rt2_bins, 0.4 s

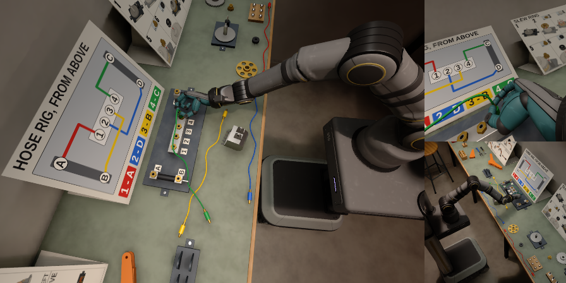R 669 -63 884, 62 66 -44, 73 -68 0, 0, tips 16 30 89, 16 45 91, 5 37 54. Base. Camera 538 267 1476, 2 -38 -92, -100 -9 1

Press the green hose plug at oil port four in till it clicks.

0 128 128 133 128 128 128 202 127 120 129 126 139 129 128 127 132 128 128 128
